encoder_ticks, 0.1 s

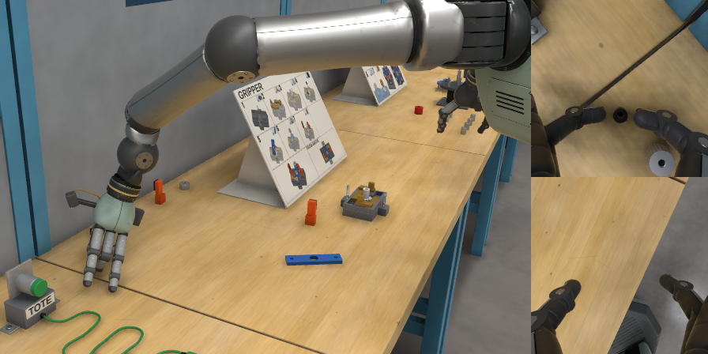R joints 108 41 -122 124 -73 -22 -73, 502 -247 144, 35 -18 -92, -44 -90 0, 89, tips 0 -54 146, 23 103 129, 0 53 147, -23 102 129. L joints 82 71 -121 64 -53 -12 -100, 438 746 5, 1 42 -91, 99 -13 -5, 27, tips 0 24 129, 23 -98 133, 0 -21 131, -23 -100 132. Torso joints 826. Base. Camera -632 969 619, 81 -45 -37, -47 -88 4
3280,2514,655,3465,1222,1800,1220,89,0,-54,146,23,103,129,0,53,147,-23,102,129,2987,2854,676,2778,1444,1915,912,27,0,24,129,23,-98,133,0,-21,131,-23,-100,132,826,0,0,2048

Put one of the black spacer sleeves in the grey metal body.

3280,2514,655,3464,1222,1801,1221,89,0,-54,145,23,102,129,0,53,147,-23,103,129,2981,2853,676,2776,1451,1916,913,18,0,19,129,23,-103,129,0,-16,131,-23,-103,129,826,0,0,2048
